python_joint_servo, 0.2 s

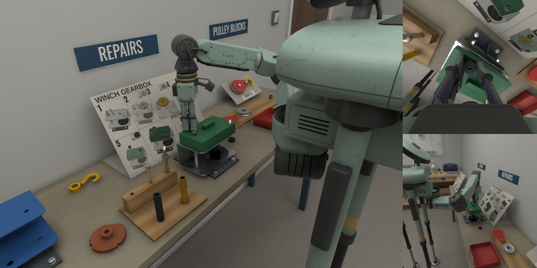R joints 64 106 -64 117 -63 105 -154, 603 -9 164, 0 0 -100, 57 -82 0, 27. Torso joints 572. Base. Camera 29 531 536, 62 -63 -47, -73 -68 -5
arm.servo_j([1.110, 1.842, -1.112, 2.043, -1.107, 1.832, -2.690])
arm.gripper.move(0.027)
torso.move(0.572)
base.move(0.000, 0.000, 0.000)

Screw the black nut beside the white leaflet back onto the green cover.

arm.servo_j([1.150, 1.925, -1.156, 2.046, -1.060, 1.750, -2.251])
arm.gripper.move(0.023)
